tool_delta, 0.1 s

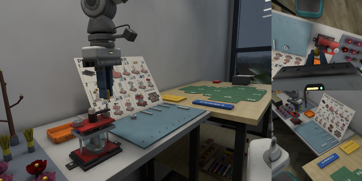R -86 85 433, -1 100 0, -43 0 -90, 17. Camera 245, -1 19 98, 100 5 0

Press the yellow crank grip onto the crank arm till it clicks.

R505507504500500500483
